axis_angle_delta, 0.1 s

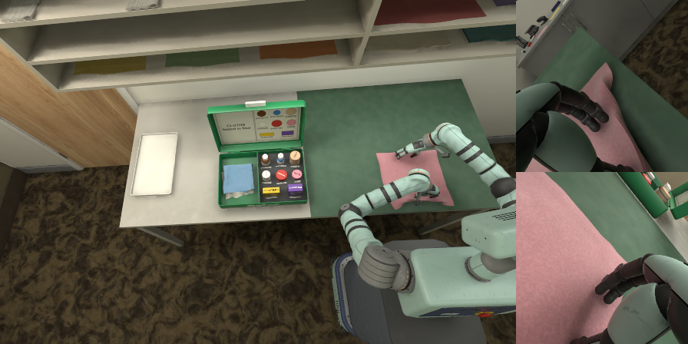R 587 -84 15, 0 2 -100, -1 100 2, 50, tips 13 8 105, 18 71 105, 3 70 106. L 391 -116 17, 0 -2 -100, -1 100 -2, 50, tips 13 -8 104, 18 -70 105, 4 -70 105. Base. Camera 37 540 1209, 40 5 -92, -3 -100 -7

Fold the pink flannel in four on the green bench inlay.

right position: 0.0 0.0 -0.3; gripper: 5.0; thumb: 0.0 0.0 0.0; index: 0.0 0.0 0.0; middle: 0.0 0.0 0.0
left position: 0.0 0.0 -0.3; rotation: 0.69 -0.09 0.71 0.1; gripper: 5.0; thumb: 0.0 0.0 0.0; index: 0.0 0.0 0.1; middle: 0.0 0.0 0.0
